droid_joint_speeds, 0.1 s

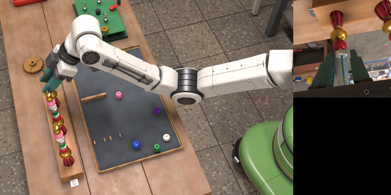R joints 42 50 -16 85 24 -93 -9, 934 -389 141, 63 -10 -77, 16 99 0, 32. Torso joints 387. Base. Camera 996 369 1095, -26 -50 -83, -89 46 0

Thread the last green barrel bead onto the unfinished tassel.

[0.05, -0.19, 0.05, 0.41, -0.01, -0.24, 0.00, 0.66, -0.001, 0.000, 0.000, 0.00]
